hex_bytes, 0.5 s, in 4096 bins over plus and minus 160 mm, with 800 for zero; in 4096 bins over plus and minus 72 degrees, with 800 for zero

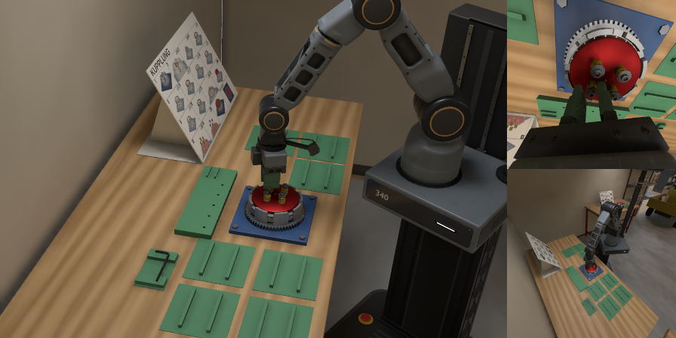R 77 996 1414, 1 100 0, 19 0 -98, 22. Base. Camera 1088, 2 56 83, 100 -4 0

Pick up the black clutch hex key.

5609AE6B67647196B7B4B800800800
